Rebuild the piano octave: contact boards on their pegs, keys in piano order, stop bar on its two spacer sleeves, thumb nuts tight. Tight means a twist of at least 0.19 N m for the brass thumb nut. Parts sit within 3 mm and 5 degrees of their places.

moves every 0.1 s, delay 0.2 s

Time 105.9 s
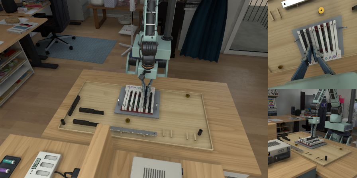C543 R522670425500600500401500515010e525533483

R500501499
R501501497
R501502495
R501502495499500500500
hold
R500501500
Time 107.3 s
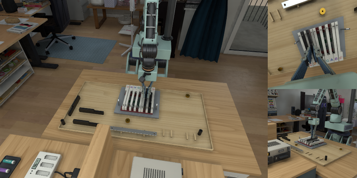C543 R522673423500600499401500515010e525535480

R500506500
R500506500
R500505500
R500505500
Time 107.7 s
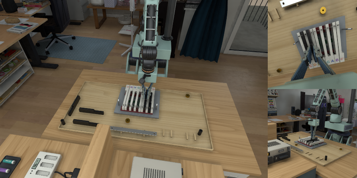C543 R522675423500600499401501515010e525536478

R500505500
R500506500
R500506500
R500506500
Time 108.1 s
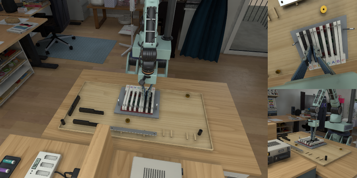C543 R522677423500600499401501515010e525537477

hold
R500501500
hold
hold
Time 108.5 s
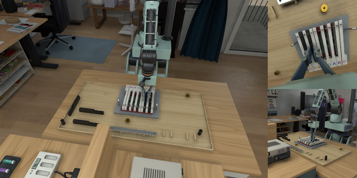C543 R522680423500600499401501515010e525538475

R500500500500500500510
R500500500500500500505
hold
hold
R500498500
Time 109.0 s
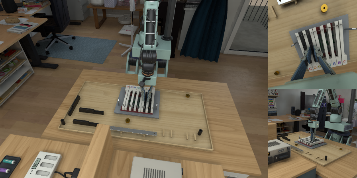C543 R522680423500600499401501515018e525538475

R500493500
R496486499500498500500
R487480495500493500500
R473481489500486500500
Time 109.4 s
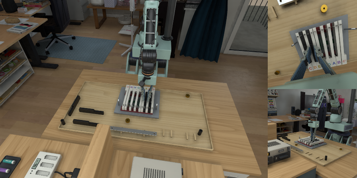C543 R522678423500600499401501515015e525537476

R457488481501478500500
R445496477501471500500
R440500474500468500500
R438500474500467500500
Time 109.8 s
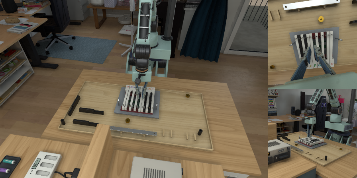C543 R508671417500600500401500489015e514538477

R439500475500467500500
R437501474499466501500
R438501474499466501500
R440500474500467500500
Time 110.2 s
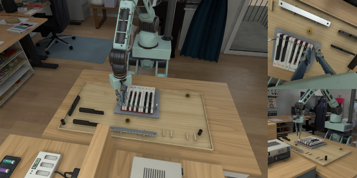C543 R481671405501600500418501443015e497549472

R438501473499467500500
R439507474499468501500
R446515477499471501500
R457520481499476501500
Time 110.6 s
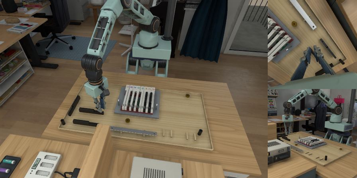C543 R457671395501600501450501413015e485561468

R472519488499485501500
R488511493499493501500
R497504496
R500501498499499501500
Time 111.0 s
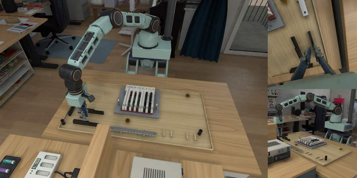C543 R439678387501600501482501402015e476582462

R501500499
hold
hold
R500503501500500500508
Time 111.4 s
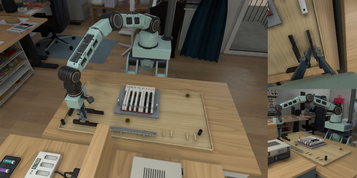C543 R438679387500600500485500401015e476583461

R499507501
R499512501
R500514500
R500511501
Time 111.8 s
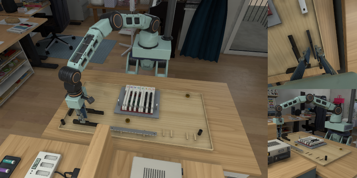C543 R438681387500600500485500401023e475584461

R500507500
R500503500499500500500
hold
hold
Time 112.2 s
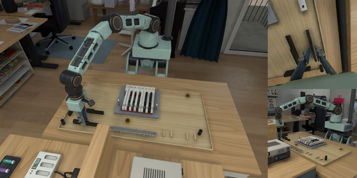C543 R438685387500600500485500401023e475586461

hold
R500500500500500500477
hold
hold
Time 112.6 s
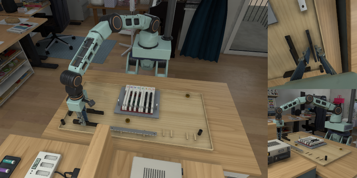C543 R438686387501600499485499401022e475585461

hold
hold
hold
R500499500
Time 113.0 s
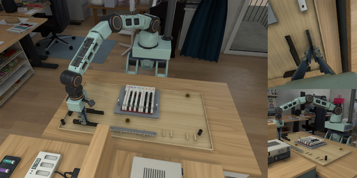C543 R438686387500600499485499401010e475585461

R503494502500502500500
R508487504500505500500
R523474512500514500500
R538465520500523500500
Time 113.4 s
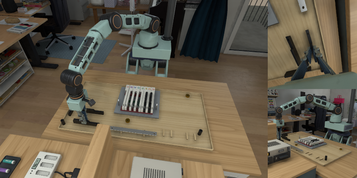C543 R439684387500600499482499402010e475584462

R550462526501530500500
R557469529501534499500
R559482531501536499500
R561492532501537498500
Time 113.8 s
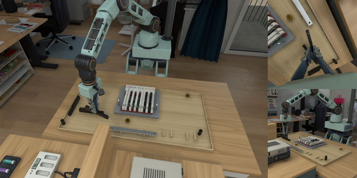C543 R456670396499600498448498414010e483561469

R560498531502537498500
R561500531502537499500
R561500531501536499500
R559501530500536499500
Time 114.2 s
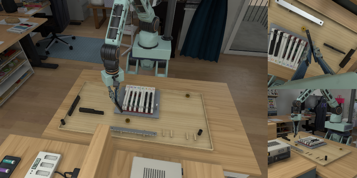C543 R485666412500600499408500461010e504540478

R553503528501533499500
R545506523501527499500
R529507515501518499500
R514506507501509500500
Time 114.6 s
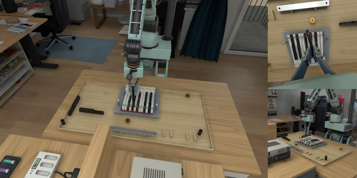C543 R506667423500600499400500503010e516534483

R504504502
hold
R500500500500500499500
hold
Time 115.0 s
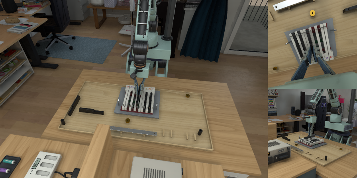C543 R511669426500600500401500516010e520533484

hold
R500500499
R500501498
R501502496500500501500
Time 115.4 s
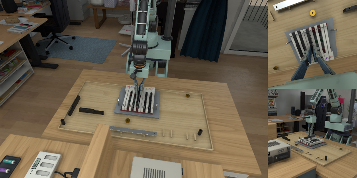C543 R512669426501600500401501516010e520533484

R501503495
R501502496
R500501498499500500500
hold
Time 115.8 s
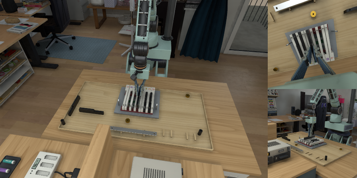C543 R512670425500600500401500516010e520534482

R500502500
R500503500
R500504500
R500504500
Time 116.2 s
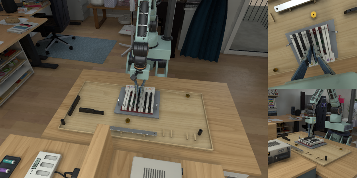C543 R512671424500600499401500516010e520534482

R500505500
R500505500
R500505500
R500506500
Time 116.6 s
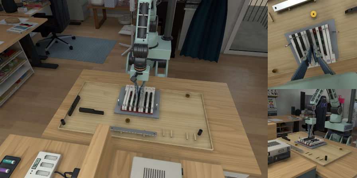C543 R512673424500600499401500516010e520535480

R500506500
R500506500
R500505500
R500505500
